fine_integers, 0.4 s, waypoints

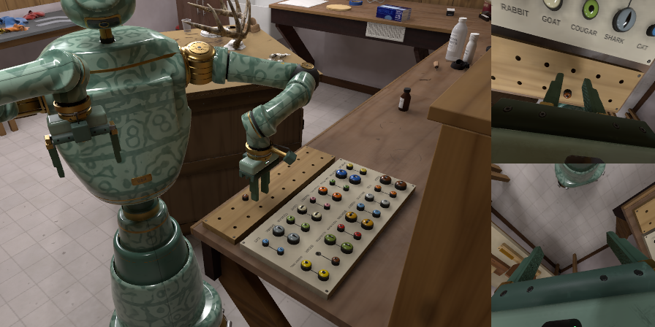R 324 -126 236, 0 0 -100, 0 100 0, 110. L 377 268 49, 0 0 -100, 40 -92 0, 33. Base. Camera 1139 -138 699, -76 36 -54, 45 89 -3
32415,-12643,23623,7,-31395,-9,11000,37683,26830,4859,30735,6468,59,3344,0,0,0

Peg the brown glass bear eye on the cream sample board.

32447,-12654,23613,6,-31407,-4,11000,32933,24838,2325,30715,6469,-56,3344,6,-8,1
